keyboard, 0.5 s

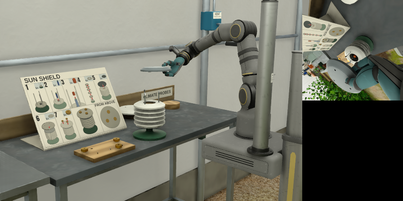R 54 231 1673, -61 -22 -76, -14 98 -17, 0, tips 13 33 104, 19 44 104, 5 43 104. Base. Camera 1355, 0 22 98, 100 0 0

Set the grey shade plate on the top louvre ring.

> a10 f15 s37 q8
